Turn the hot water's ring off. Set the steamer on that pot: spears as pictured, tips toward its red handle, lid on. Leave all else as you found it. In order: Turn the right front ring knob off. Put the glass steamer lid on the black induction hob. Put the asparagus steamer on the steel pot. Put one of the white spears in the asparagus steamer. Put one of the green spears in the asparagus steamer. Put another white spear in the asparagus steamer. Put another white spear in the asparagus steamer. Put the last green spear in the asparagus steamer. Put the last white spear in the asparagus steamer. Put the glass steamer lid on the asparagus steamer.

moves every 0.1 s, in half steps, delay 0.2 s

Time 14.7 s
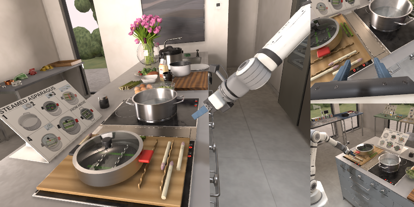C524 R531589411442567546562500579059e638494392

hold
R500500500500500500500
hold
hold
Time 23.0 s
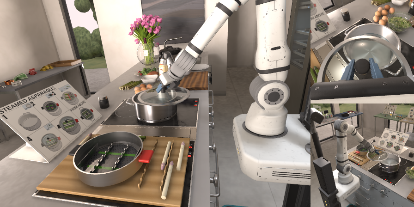C524 R501586477455567559579500561035e592483429

R577492596500522500500
R576494594502522499500
R576496594502522499500
R578498593500524500500
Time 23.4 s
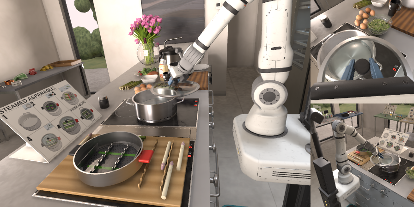C524 R517585497463567564587501549035e598482428

R576500594500524500500
R576504594499522498500
R574510594501522498500
R572520595502526499500
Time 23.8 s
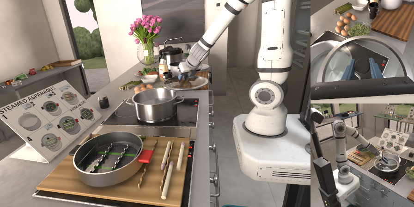C524 R531585513473567569593501536035e599482429

R566530594502528499500
R552550590500530500500
R536570584500534500500
R516588570500536500500
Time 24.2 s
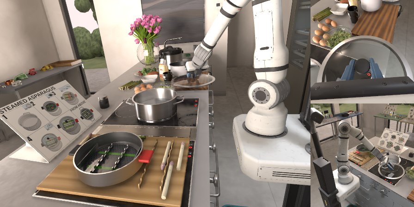C524 R546589532485567573598500520035e593483438

R500596554500534500500
R494588539500526500500
R494574526502520499500
R496558516502512499500
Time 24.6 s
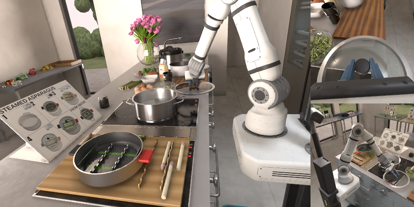C524 R550608548505567574600500493035e578491459

R497546505
R500536500
R502530499498500501520
R500518500
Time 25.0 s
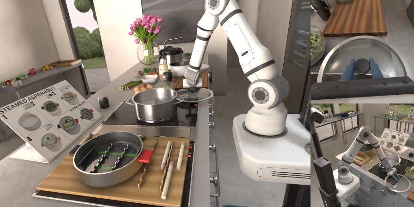C524 R549620551510567574599500486035e569499471

hold
hold
hold
hold
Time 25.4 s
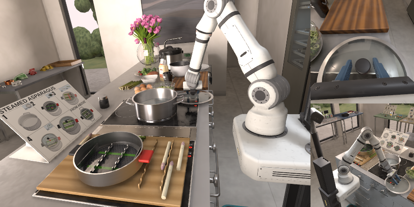C524 R549623552510567573599500486053e567501474

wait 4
R500502500
hold
hold
hold
R500488494
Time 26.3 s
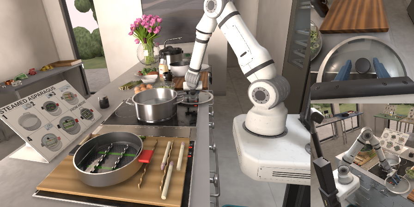C524 R549624551510567573599500486055e567501474

R498476486
R498458476500502500500
R495448466501504502497
R489442451498512507500
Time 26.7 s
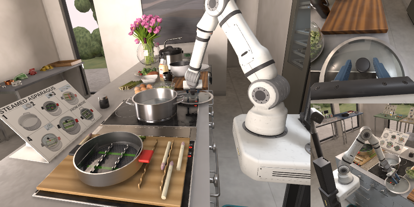C524 R549622550510567573599500486055e568500472

R482444439495520514500
R473450427492524519500
R465454420491526521497
R455456417489528521500
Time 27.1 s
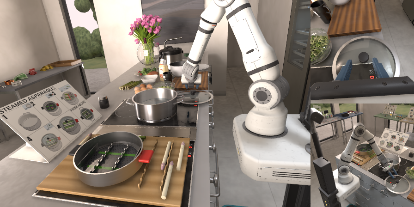C524 R546609539513569571597507476052e572492460

R445460415489528521500
R437464415489526521500
R432468414490526517496
R430470415491526513500
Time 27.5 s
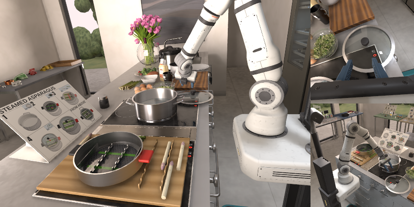C524 R538601524514575564590518460049e577488447

R428476415490528511500
R426480416490528509500
R426484416488526509495
R424490414488526509500
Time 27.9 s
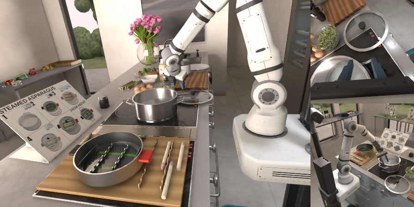C524 R524595507517580557578524443045e575487440

R422496415487526512500
R420502415487528512500
R419504418487528512497
R417506418487526512500
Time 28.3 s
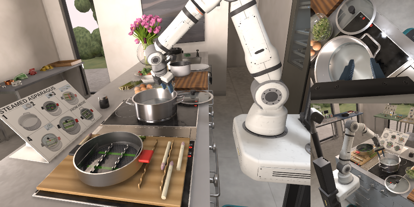C524 R506592487521587545563524426040e568489438

R415508419485526514500
R417510418485526514500
R417512418485526512500
R417514418487526512500
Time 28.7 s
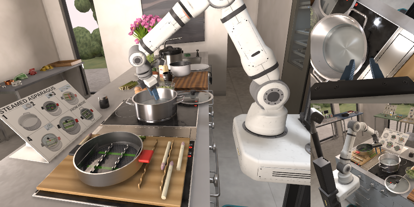C524 R491593472520592534548521415037e557493436

R415516419486526510497
R415516419486526510500
R415516419484526510500
R417516418485526512500
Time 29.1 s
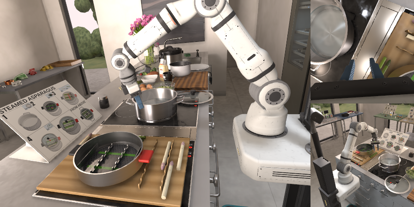C524 R471596454517596520527515405037e546499433

R420516422484524510500
R426516430486522510500
R437514440488518509500
R456510458491514506500
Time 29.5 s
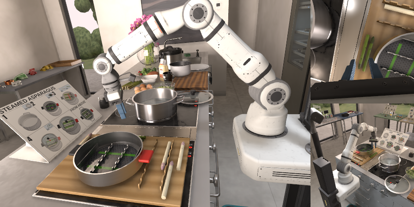C524 R456598439513599508511507401034e535507429

R472506472493510504500
R484504488
hold
hold
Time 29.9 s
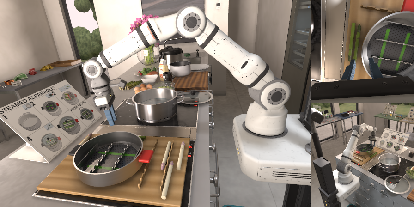C524 R446600429509600500501500400034e529513427

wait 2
R499510502
R499522504500498500500
R500538506
R499548504
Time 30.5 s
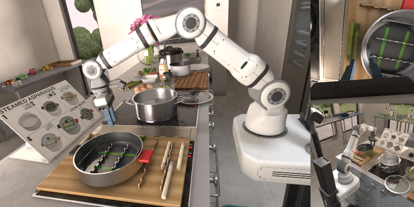C524 R445601429509600500500500400034e528514427

R501552504
R502552501
R504550501
R506548498
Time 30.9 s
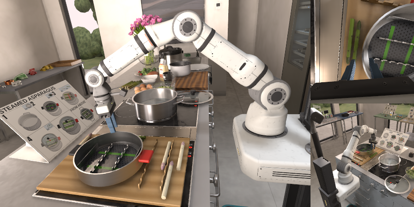C524 R445609430509600500501500400034e526517428

R504540499
R502528499
R502516501
hold
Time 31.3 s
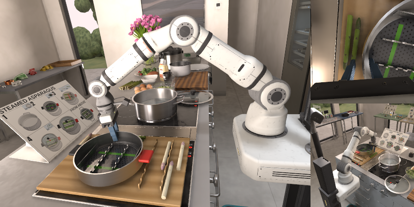C524 R446619430509600500501500400034e523520428

hold
R500498500500498500466
hold
hold
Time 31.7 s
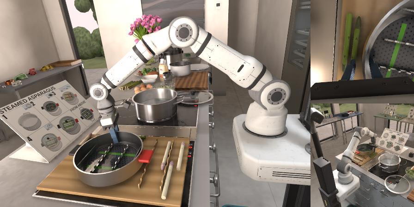C524 R446622430509600500501500400034e523520428

hold
hold
hold
hold
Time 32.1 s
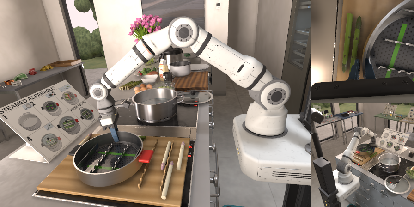C524 R446622430509600500502500400007e523520428

hold
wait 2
R500488500
R500476500
R501462498
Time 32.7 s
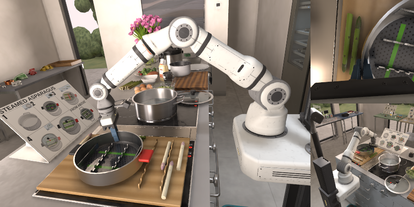C524 R446622430509600500502500400005e523520428

R501452498
R502440499
R500430500
R499438498
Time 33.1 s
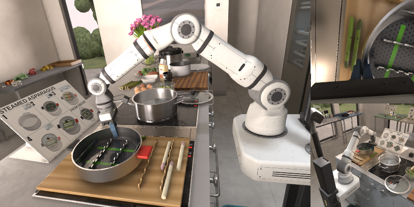C524 R446615430509600502502502400005e525518427

R499456498
R502480499
R500490500
hold
